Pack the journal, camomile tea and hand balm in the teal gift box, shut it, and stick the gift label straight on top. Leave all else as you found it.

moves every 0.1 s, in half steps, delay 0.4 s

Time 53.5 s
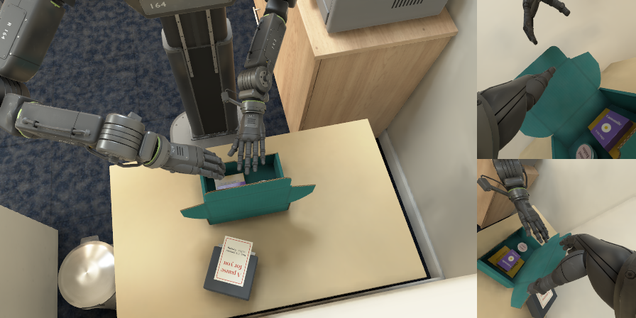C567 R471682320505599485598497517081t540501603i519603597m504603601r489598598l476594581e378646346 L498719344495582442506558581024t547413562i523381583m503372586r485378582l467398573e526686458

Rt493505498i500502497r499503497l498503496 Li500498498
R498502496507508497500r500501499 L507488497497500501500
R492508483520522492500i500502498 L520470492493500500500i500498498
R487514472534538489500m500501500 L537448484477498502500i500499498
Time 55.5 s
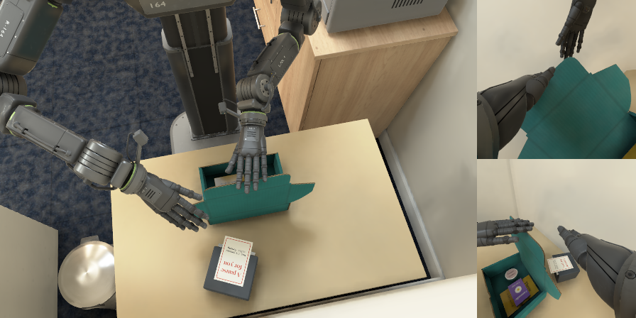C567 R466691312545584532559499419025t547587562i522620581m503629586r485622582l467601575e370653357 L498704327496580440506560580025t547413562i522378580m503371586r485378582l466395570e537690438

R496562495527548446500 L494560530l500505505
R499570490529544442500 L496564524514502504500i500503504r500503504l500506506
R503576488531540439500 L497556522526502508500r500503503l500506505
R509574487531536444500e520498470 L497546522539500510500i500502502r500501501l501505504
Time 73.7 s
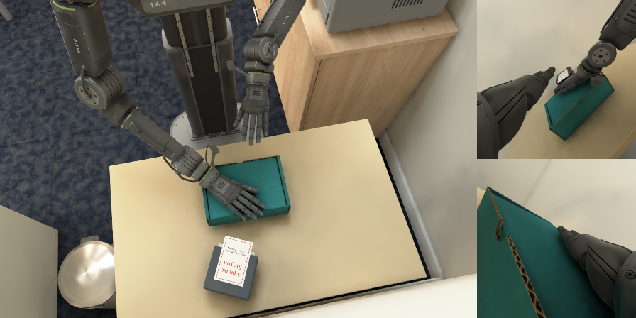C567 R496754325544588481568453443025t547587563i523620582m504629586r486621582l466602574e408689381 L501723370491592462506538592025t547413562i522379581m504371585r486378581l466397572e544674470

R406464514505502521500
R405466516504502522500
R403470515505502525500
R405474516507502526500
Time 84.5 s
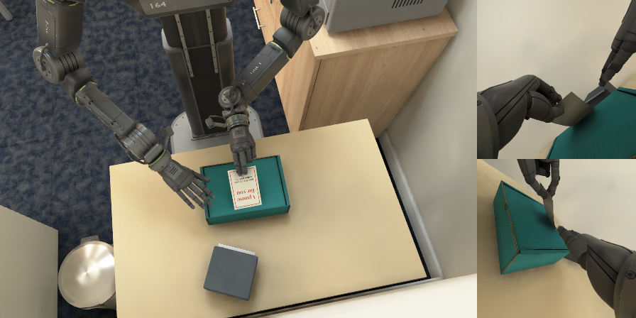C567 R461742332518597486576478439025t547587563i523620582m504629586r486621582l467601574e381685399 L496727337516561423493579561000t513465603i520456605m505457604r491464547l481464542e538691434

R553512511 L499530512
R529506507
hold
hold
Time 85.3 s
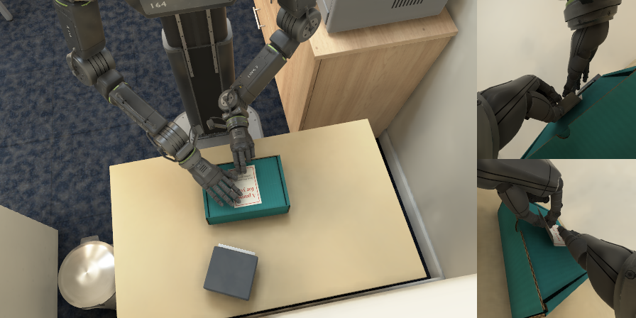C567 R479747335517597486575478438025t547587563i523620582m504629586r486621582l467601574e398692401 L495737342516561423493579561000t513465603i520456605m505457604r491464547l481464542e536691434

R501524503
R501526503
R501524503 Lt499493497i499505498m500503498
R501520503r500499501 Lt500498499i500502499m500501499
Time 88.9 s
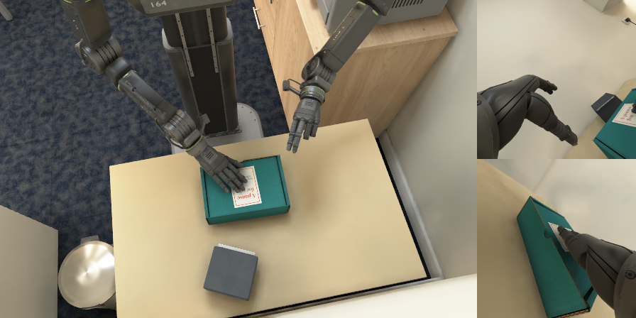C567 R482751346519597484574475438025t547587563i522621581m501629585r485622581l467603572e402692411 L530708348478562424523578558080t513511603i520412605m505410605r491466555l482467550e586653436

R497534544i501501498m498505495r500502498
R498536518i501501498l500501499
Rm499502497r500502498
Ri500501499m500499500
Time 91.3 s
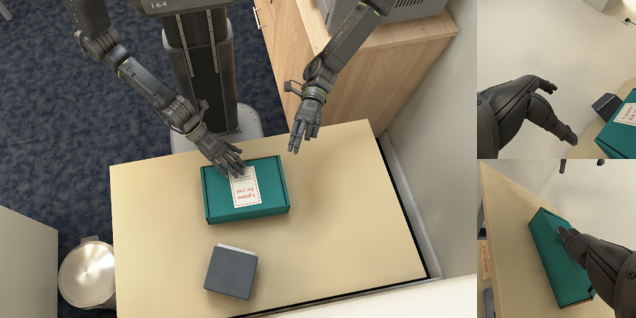C567 R481747356518597485575477438023t547587563i523622579m504625590r485623579l466604570e400691420 L530708347478562424523578558080t513511603i520412605m505410605r491466555l482467550e586653436

R437460525
R461478515
hold
hold
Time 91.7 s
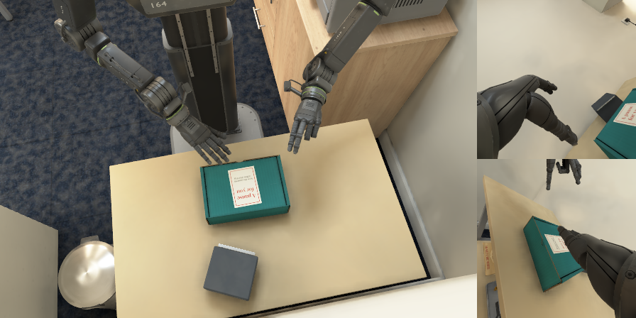C567 R470732360517597486575477438025t547587563i523620582m504628586r485622582l466605570e388686426 L530707347478562424523579557080t513511603i520412605m505410605r491466555l482467550e586653436

hold
hold
hold
hold
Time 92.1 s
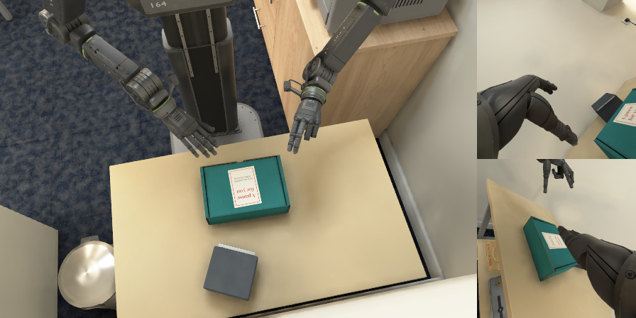C567 R463728363517597486575477438025t547587563i523620581m504629586r485621582l466605570e380682428 L530707347479562424523579558080t513511603i520412605m505410605r491466555l482467550e586653436

hold
hold
hold
hold
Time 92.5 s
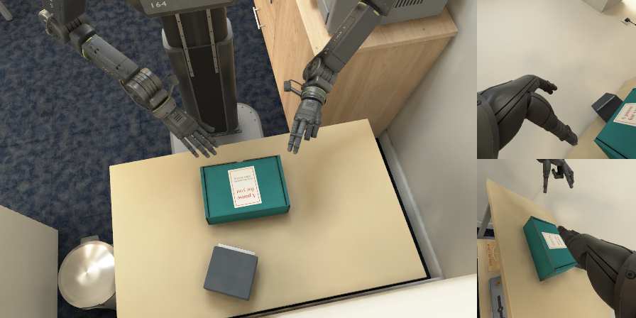C567 R463728363517597486575478438025t547587563i523620581m504629586r485621582l466605570e380682428 L530708347479562424523578558080t513511603i520412605m505410605r491466555l482467550e586653436

hold
hold
hold
hold
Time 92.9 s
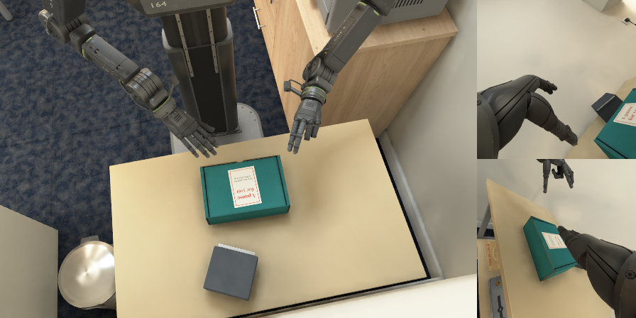C567 R463728363517597486575478438025t547587563i523620581m504629586r485621582l466605570e380682428 L530708347479562424523578558080t513511603i520412605m505410605r491466555l482467550e586653436

done
